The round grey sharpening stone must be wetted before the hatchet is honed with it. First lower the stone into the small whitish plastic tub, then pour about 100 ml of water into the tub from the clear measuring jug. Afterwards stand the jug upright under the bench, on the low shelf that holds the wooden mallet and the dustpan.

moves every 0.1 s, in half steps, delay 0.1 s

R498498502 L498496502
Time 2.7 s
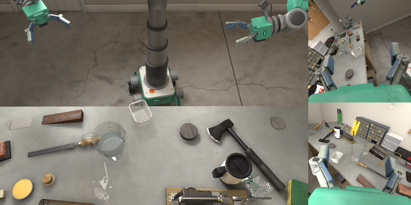C557 R414631402559518421420503440116e429551452 L571641414402519491495523597116e645584487

R500498502
R502500500502500498500
R507504496503500493500
R515510493506500489500 L501498504
R520518490509500486500
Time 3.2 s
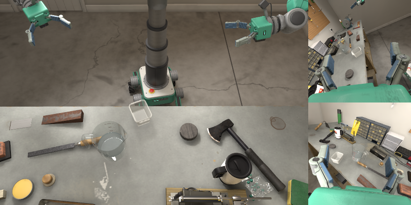C557 R415632401560517422420506440116e428552451 L571640414402519491495523597116e645584487

R526524486512500481500e507518476
R532528485515502476500e508524472
R539532484519502474500e506524470
R545538482522502469500e503528467
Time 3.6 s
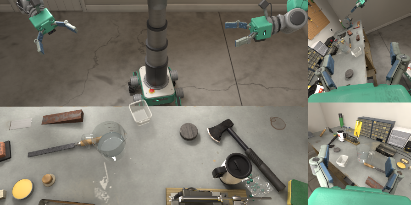C557 R422638398562515423422525443116e429556445 L571641414402519491496522597116e645584488

R549544482523502464500e503534465
R556550482527504462500e502540463 L498498502
R562552485532504457500e504540462
R569554488535504452500e504546460
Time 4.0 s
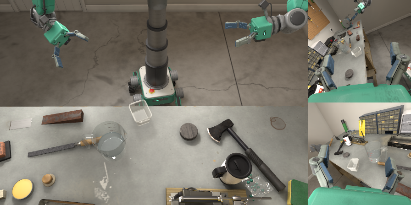C557 R434649393564513424432556452116e429564438 L571641414402519491495523597116e645584488

R572558491536506449500e504550460
R576560494540508447500e504554460
R582560499545510442500e504556460
R585560505548510439500e504560462
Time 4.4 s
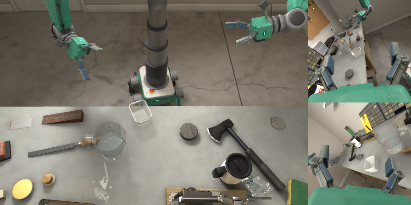C557 R450662390565509424460589476116e430576429 L571641414402519491495522597116e645584488

R586560509550512436500e505564464
R589558514553514432500e505568466
R590552518555516429500e504568469
R588548522559516428500e501568473
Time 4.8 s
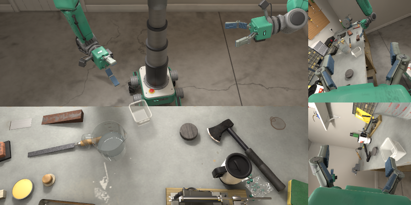C557 R469676392561507421509598515116e430590422 L571641414402519491495523597116e645584488

R585544527560518426500e499570476
R584540529562522424500e499572478
R580534532564524423500e496572482
R576528533564526423500e495574487
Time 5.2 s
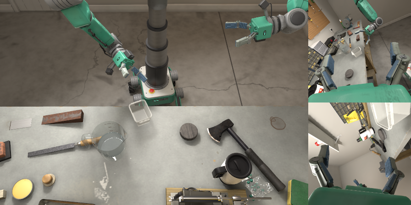C557 R488685397553512416562563547116e430606417 L571641414402519491496523597116e645584488

R572524534564528423500e496570489
R567518535566530423500e494568493
R560514534566532425500
R556510531564534425500
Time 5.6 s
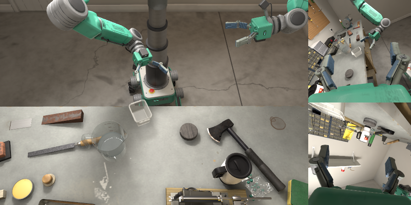C557 R504691404543526414590493543116e429622415 L571641414402519491495523597116e645584488

R549506531563536428500
R541500528563538430500
R536496527562540434500
R532492524560540436500
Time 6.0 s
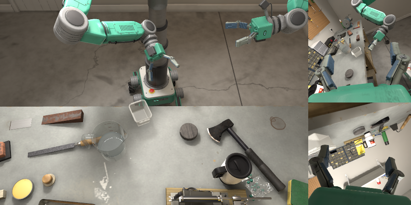C557 R515692410538545419576435499116e426637416 L571641414402519491495523597116e645584488

R526488519559542439500e476564513
R519486514557542441500e477562517
R513484512556542445500e477554517
R508482509552540448500e479548519
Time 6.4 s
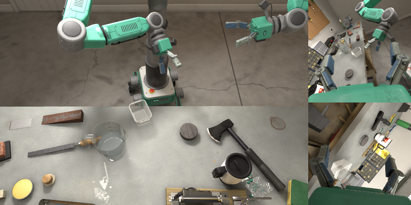C557 R521690414537562431532422447116e422650419 L571641414402519491495523597116e645584488

R505482505549540453500e477548519
R503482504546538458500e482544520
R498480502543536460500e484540520
R496480499539536463500e483536518
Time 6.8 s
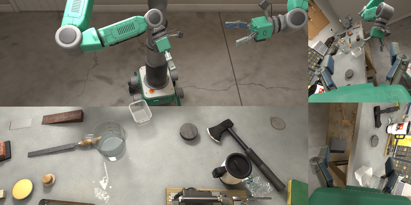C557 R522687414541572444488444418116e418659424 L571641414402519491496523597116e645584488

R493482497538532467500e483532518
R491482498535528472500e485528517
R491484498530526475500e489526517
R491486496526524478500e489522515
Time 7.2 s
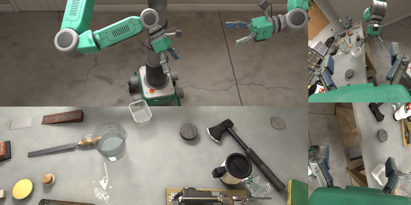C557 R521683414547576455457475413116e415666427 L571641414402519491496523597116e645584488

R491488496523520481500e488518513
R491488498518516486500e492514510
R491490498514512489500
R494492499511510492500
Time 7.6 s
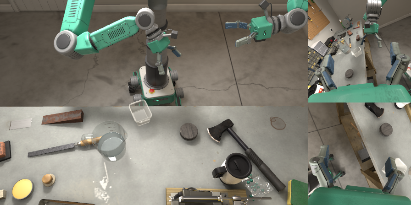C557 R520681413550577460443495418116e413669430 L571641414402519491496523597116e645584488

R494496501505506495500
R496496503502502498500
hold
hold
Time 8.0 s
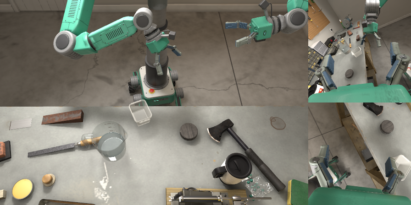C557 R519681412551577461440500420116e412669430 L571641414402519491496523597116e645584488

hold
hold
hold
R496494503
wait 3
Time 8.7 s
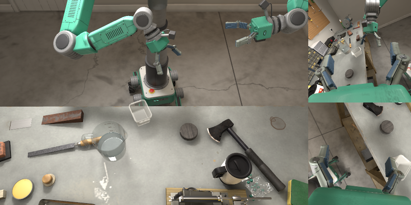C557 R519680412551577461440500420116e412669430 L571641414402519491495523597116e645584488

B504502497
B514506488
B527511476
B539515465
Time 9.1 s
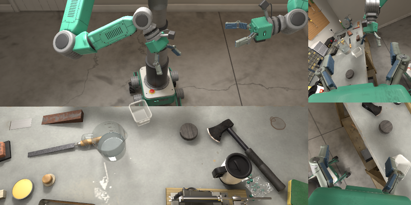C557 R518680410551576460438500422116e412669428 L570640410402519493498523597116e647584477

B549518457
R504498499 B555520453
B556520451
B553519453
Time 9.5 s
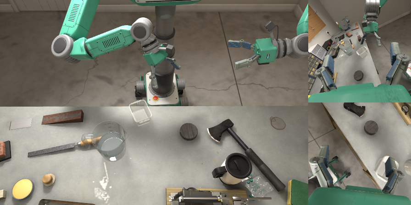C557 R514680388545577454428500430116e412669421 L566641381402519506511522597116e651584437

B547517458
B537513467
B525509478
B511504490
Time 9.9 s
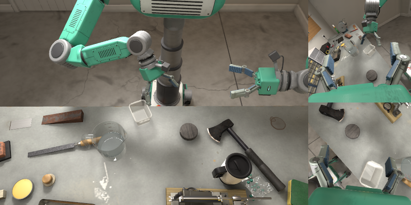C557 R509681370539577449421500439116e410669416 L560641357403519518522522595116e650584408

hold
hold
hold
hold
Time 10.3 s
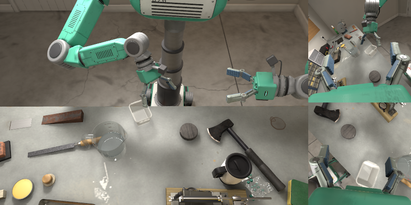C557 R507680370539576448420500440116e410669416 L558640357404519519523523595116e649584407

hold
hold
hold
hold
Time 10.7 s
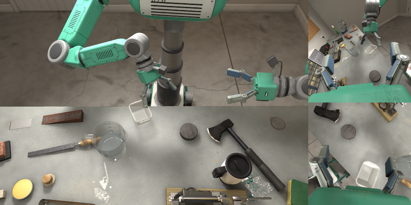C557 R508680370539577449420500440116e410669416 L559641356404519518523523595116e650584407

hold
R513510495 L494504506491500500500
R531526490503502501493 L489512510482500500500
R546540485504504503500 L487518514476498501500
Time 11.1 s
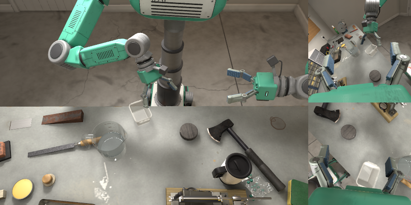C557 R510682369539577449420500440116e414670415 L558642357404520518523527594116e651585407

R557550479504504503488 L483522516470498502500
R564554475504504503500e568526487 L482526517466500500500
R565556477504504503484 L480528517466500500500
R559552480504504503500 L482524517469498501500
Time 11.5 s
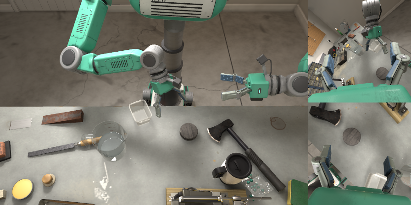C557 R523694363535580451418500442101e428675411 L555648360403522512522548585116e654589407

R550542483503504501500 L485520515471498502500
R533526489 L489512513480498501500
R518516495500502500500 L491506509488500499500
hold
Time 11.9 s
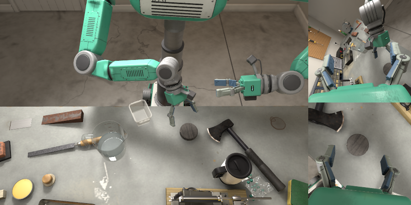C557 R533702360533581451417500444100e436677410 L552652362403523507520562576116e656593407

hold
R496496502
hold
hold
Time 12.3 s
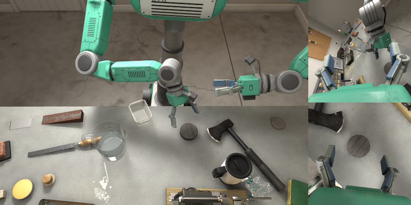C557 R534703359533581451417500444100e436677410 L552652362403523507521563575116e656593407

hold
L497496504
L496494505
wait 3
R503508496
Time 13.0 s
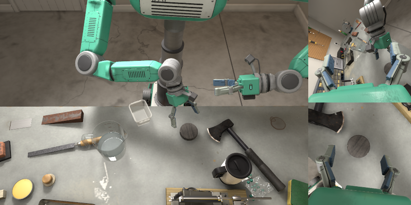C557 R534703359533581451417500444100e436677410 L552652362403523507521563575116e656593407

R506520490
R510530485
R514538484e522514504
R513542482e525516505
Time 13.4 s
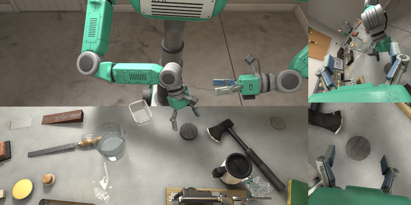C557 R536708356533581451417500444100e439678411 L552652362403523507521563575116e656593407

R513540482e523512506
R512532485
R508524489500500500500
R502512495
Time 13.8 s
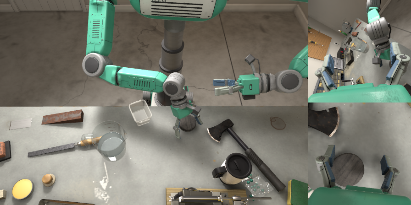C557 R539717352532581452417500444100e443680411 L552652362403523507521563575116e656593407

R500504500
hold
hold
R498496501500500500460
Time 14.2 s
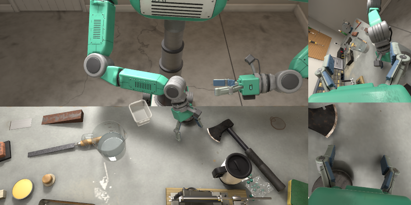C557 R539719352532581452417500444100e444681412 L552652362403523507521563575116e656593407

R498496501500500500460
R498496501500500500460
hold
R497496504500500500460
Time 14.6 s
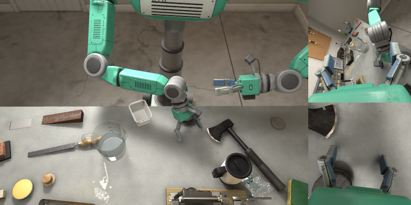C557 R539719351532581452417500445072e444680411 L552652362403523507521563575116e656593407

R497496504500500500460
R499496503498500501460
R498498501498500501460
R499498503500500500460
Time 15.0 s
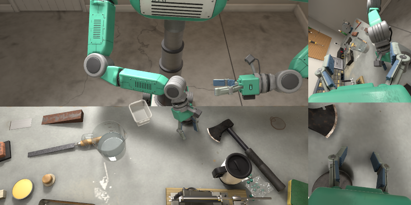C557 R539719352532581451417499444037e444680411 L552652362403523507521563575116e656593407

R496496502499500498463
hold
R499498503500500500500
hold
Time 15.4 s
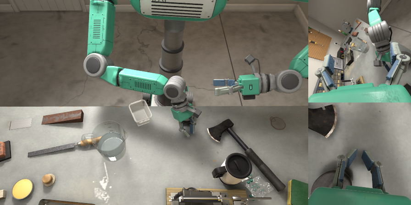C557 R539719352532581451417500444000e444680412 L551652362403523507521563575116e656593407

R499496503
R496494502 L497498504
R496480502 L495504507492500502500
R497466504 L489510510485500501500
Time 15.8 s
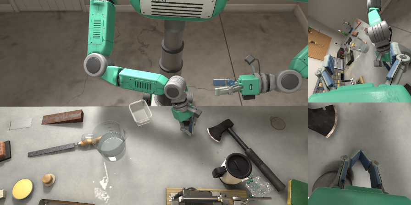C557 R539717352532581451417500444000e443680411 L551653363403523507520565573116e657594407

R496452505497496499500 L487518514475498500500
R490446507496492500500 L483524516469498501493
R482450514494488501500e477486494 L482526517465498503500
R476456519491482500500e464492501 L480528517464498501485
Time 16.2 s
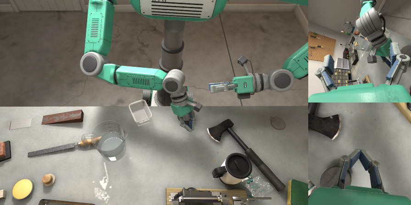C557 R537707353535580451420498440000e440676409 L548658365403523501519579558116e660601407

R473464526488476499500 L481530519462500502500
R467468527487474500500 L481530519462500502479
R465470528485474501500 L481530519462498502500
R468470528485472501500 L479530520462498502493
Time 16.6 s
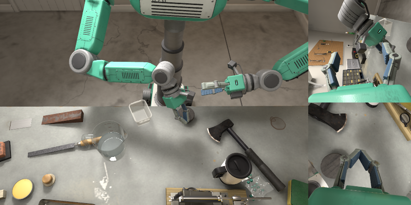C557 R531700358544575450432491427000e427674411 L544665369402521494518593534094e663614407

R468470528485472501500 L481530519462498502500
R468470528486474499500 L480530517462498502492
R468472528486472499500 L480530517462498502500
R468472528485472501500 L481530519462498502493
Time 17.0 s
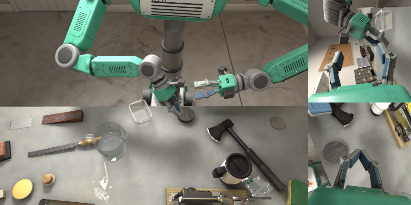C557 R524694364554569452449481416000e414669414 L540672372402517488516598506079e665631409

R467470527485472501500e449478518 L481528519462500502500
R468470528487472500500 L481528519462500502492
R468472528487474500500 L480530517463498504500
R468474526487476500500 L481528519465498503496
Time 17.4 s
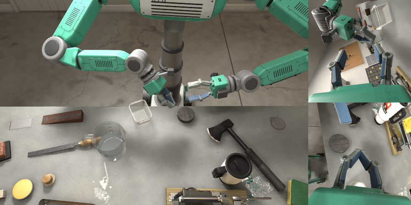C557 R517688370563565456467471410000e403664418 L536679376402511483515597479064e665649413

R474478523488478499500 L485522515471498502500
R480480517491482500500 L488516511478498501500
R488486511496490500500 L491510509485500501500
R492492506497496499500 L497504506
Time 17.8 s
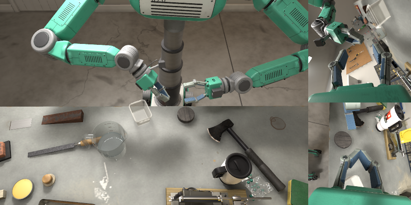C557 R513685373568562460478465409000e396659421 L533684378402507481514592462060e663659417

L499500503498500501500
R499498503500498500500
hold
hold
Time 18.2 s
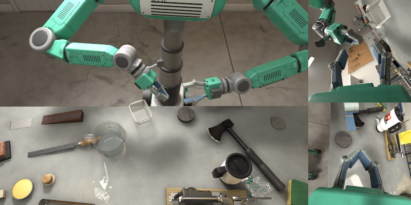C557 R512685373568561461479465409000e395658421 L533684378402507481514591462060e663660418

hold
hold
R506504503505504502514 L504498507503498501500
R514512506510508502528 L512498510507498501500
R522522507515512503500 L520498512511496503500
